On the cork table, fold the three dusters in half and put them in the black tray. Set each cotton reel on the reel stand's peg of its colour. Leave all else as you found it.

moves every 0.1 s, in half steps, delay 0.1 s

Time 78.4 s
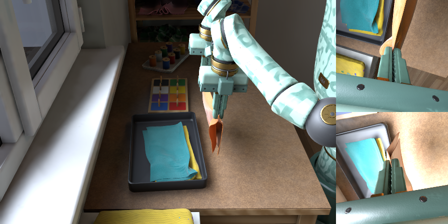C534 R522638498491600500599509505002e548553562 L524637447491600500600509504003e568605391

R502498499
hold
hold
hold
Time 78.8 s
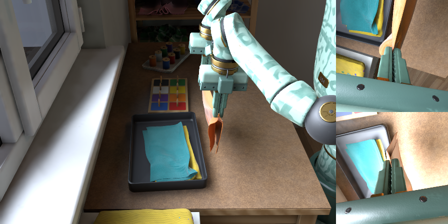C534 R522638499491600500599509505002e548553563 L524637448491600500600509504003e568604392

hold
hold
hold
hold
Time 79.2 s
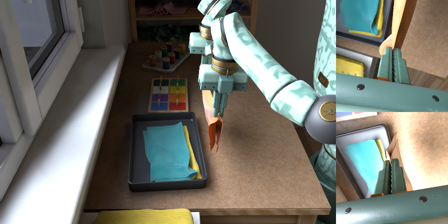C534 R522638499491600500599509505002e548553562 L524637448491600499600509504003e568604392

hold
hold
hold
R496498498 L496498498
R489496498500500503500 L489498498500500503500
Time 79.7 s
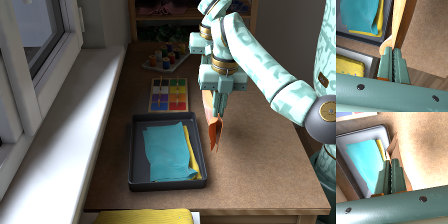C534 R522638499491600500599509505002e548553562 L524637448491600499600509504003e568604392

R482496496499500506500 L482496496499500506500
R476496495500500507500 L476496495499500506500
R470496492500500507500 L470494492500500507500
R464494491500500507500 L463494493500500510500
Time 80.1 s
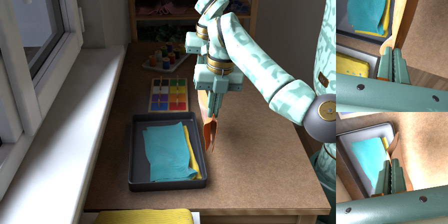C534 R517638498488599500599512505002e548553561 L519636447488599499599512504003e568604393

R457494492500500510500 L460496492500500510500
R453494493499500513500 L454496491498500511500e501510519
R450496492499500513500 L450496492499500513500
R448496493499500513500 L448498493499500513500
